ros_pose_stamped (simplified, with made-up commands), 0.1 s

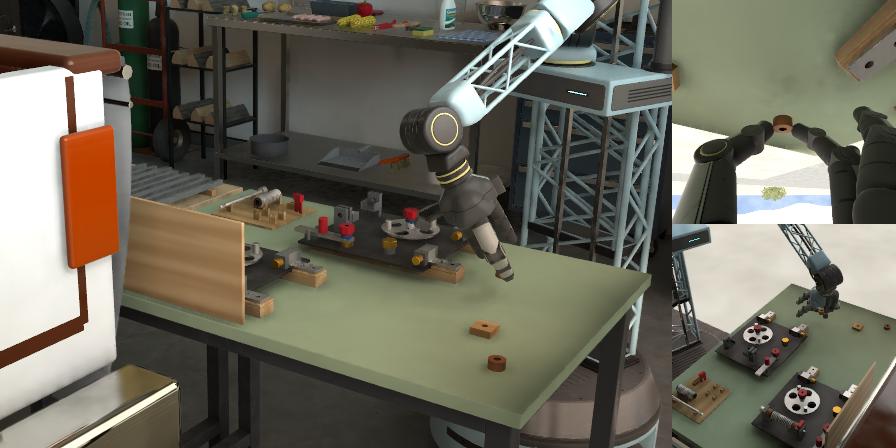R 723 450 65, -41 30 -86, -63 -78 3, 23, tips 0 -26 176, 30 98 175, 0 20 178, -30 100 174. Base. Camera 1964 1552 674, -59 -75 -32, -79 61 2
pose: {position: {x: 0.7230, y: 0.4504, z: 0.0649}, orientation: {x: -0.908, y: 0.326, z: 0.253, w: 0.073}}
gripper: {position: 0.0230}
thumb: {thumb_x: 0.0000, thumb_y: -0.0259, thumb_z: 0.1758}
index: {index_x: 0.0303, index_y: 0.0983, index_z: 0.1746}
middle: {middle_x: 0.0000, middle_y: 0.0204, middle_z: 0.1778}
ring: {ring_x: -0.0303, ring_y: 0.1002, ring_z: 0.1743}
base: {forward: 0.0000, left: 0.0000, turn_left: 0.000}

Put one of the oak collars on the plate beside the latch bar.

pose: {position: {x: 0.7234, y: 0.4238, z: 0.0870}, orientation: {x: -0.934, y: 0.292, z: 0.200, w: 0.041}}
gripper: {position: 0.0080}
thumb: {thumb_x: 0.0000, thumb_y: -0.0217, thumb_z: 0.1745}
index: {index_x: 0.0303, index_y: 0.0989, index_z: 0.1740}
middle: {middle_x: 0.0000, middle_y: 0.0124, middle_z: 0.1748}
ring: {ring_x: -0.0303, ring_y: 0.1002, ring_z: 0.1733}
base: {forward: -0.0001, left: 0.0000, turn_left: 0.000}
